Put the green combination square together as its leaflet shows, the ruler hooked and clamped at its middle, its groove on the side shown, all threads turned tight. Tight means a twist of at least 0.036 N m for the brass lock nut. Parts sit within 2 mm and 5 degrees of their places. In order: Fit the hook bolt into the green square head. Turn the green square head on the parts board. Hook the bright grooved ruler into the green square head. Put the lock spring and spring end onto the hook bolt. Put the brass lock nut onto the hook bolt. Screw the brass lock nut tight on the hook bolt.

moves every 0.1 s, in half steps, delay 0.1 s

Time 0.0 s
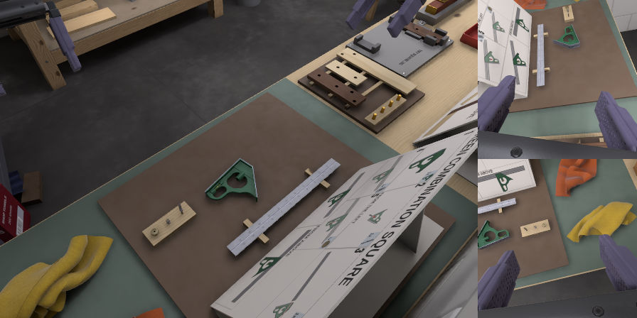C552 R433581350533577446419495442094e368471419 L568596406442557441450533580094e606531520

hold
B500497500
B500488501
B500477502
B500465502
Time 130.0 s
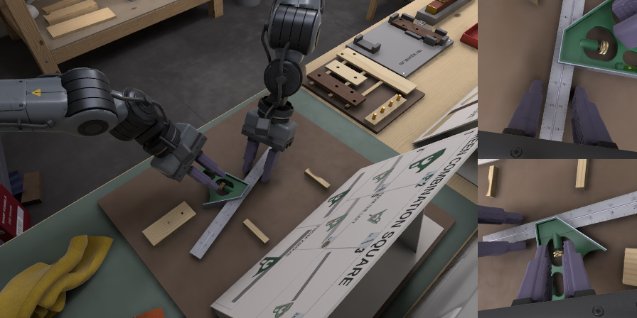C552 R492644350561579495450533420017e384567322 L512652360476590463416500554035e541552450

hold
R500502500504508501483 L500494500
R500502500510520502500 L500490500500500500482
R500502498518534501500 L500484498498500502500
R500502498524548500500 L497478493491500506500
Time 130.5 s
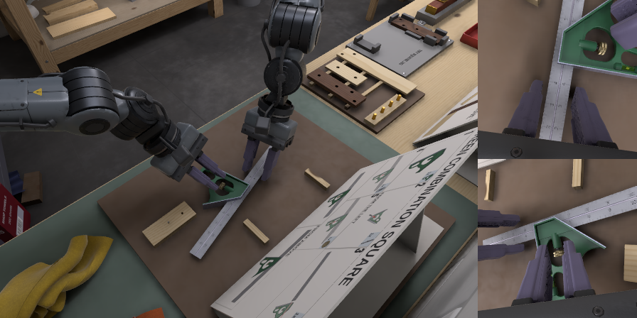C552 R493644350560580493442537427017e385568323 L512650360476590463416500554035e541551451

R500502498528558501500 L494480489482500511500
R500502498532562502500 L492484486475500516500
R498504498534564502500 L489486482470500521500
R498504498534564502500e528514511 L488486479465500524500
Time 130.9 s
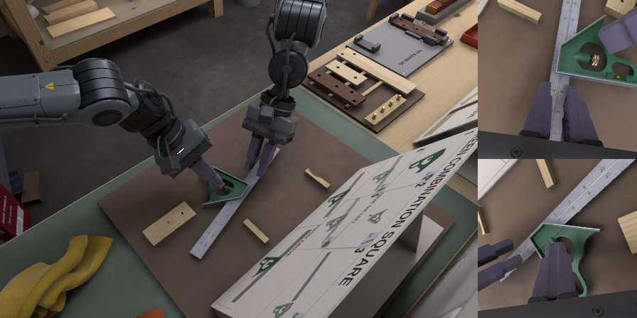C552 R492644350555583487420547462000e388572324 L511647358470582452416500553017e543554457

R498504498532566502500 L488486479463500524500
R500502498532564502500 L490486480463498524500
R500504500530560502500 L491488482467498522500
R498504500528554501500 L493488484470500519500
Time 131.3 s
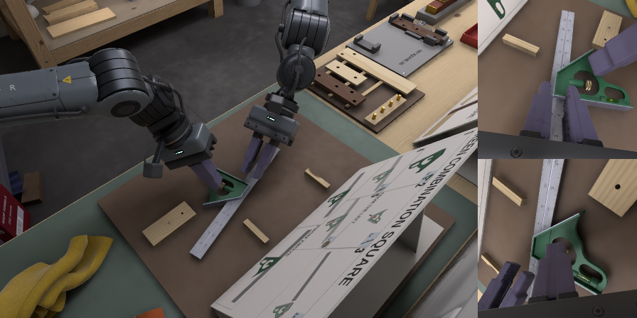C552 R492645349546587484414549517000e393576327 L508643353458561433415500553017e545564466

R500502500520540500500 L496490489477500514500
R498502500512524500500 L497494493486500510500
R500500500506512501500 L498498498493500505500
R500500500
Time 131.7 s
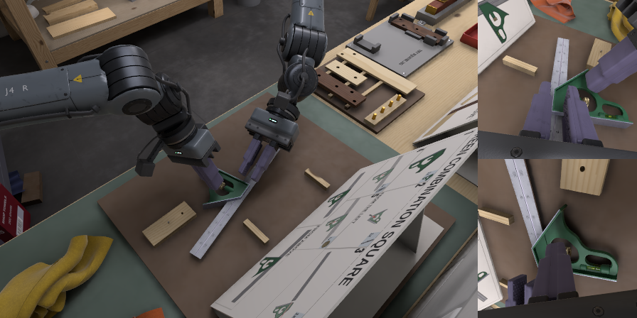C552 R492646349540590484425542550000e397578329 L507641350452543423415500553017e543571470

hold
hold
L496502497
L495506493
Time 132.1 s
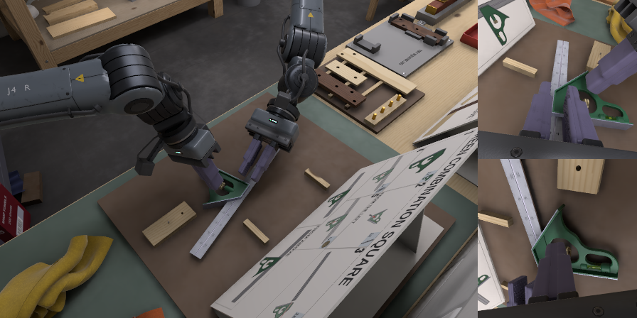C552 R492645349540590484425542551000e397578329 L507641350452542423415500553017e543572470

L494510489
L492514486
L492516486
L492516488
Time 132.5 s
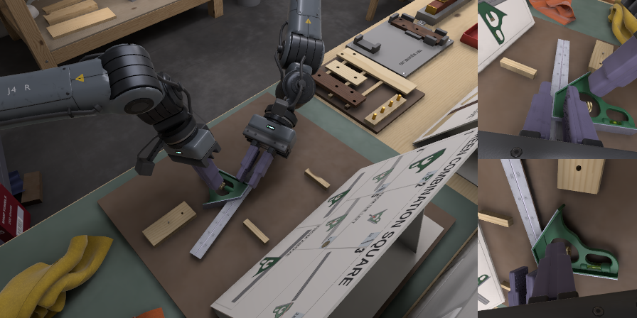C552 R492645349540590484425542551000e397578329 L505644348452542423415500553017e542574466

L495514493
L498512498
L500508498
L500506500
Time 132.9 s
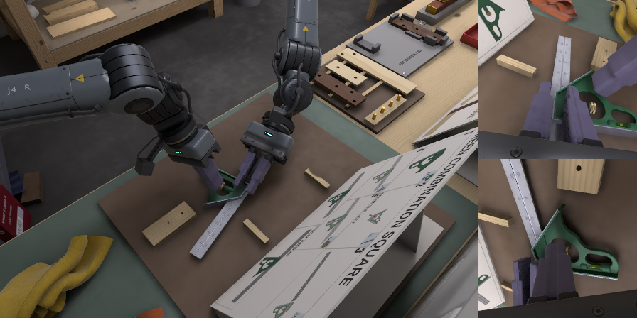C552 R492645349540590484425542551000e397578329 L505647346452542423415500553017e541576465

L500504500
L500504500500500500482
L500506500
L500508502
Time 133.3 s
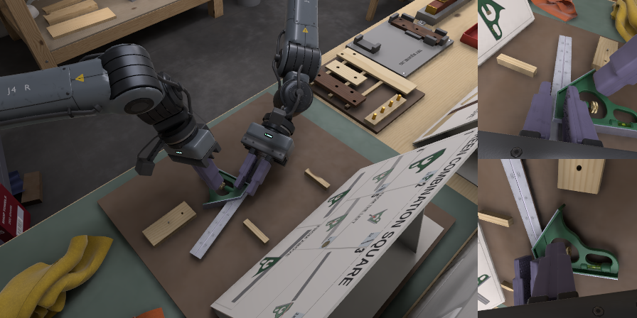C552 R492645349540590484425542551000e397578329 L505647346452542423415500553017e540576465

hold
hold
hold
hold
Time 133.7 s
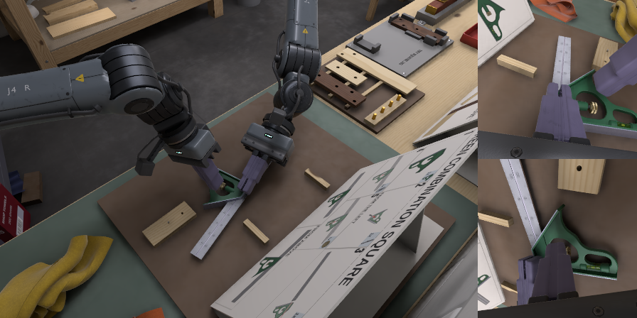C552 R492645349540590484425542551000e397578329 L505647346452541423415500553002e540576465

hold
R496500501 L497510504
R491500502 L493510503
R487500504 L487510506
R483500503 L480510507
R482502501 L477510506
